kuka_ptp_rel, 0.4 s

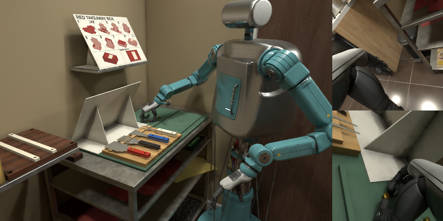R joints 0 55 -19 107 23 -47 42, 436 -383 873, 8 -1 -100, 99 -8 8, 10, tips 17 29 106, 18 65 108, 6 43 74. L joints -35 28 4 120 15 -44 16, 270 330 804, 0 0 -100, -100 0 0, 96, tips 15 12 123, 21 -106 124, 4 -106 125. Torso joints 400. Base. Camera 699 999 1432, -25 -91 -32, -96 26 0

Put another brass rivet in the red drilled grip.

R: PTP_REL {A1 -0.01, A2 -0.20, A3 -0.10, A4 -0.32, A5 -0.17, A6 0.25, A7 -0.08}
R: GRIP(7.5)
R: SET_thumb({thumb_x 0.0, thumb_y 1.8, thumb_z 0.0})
R: SET_index({index_x 0.0, index_y -2.9, index_z 0.1})
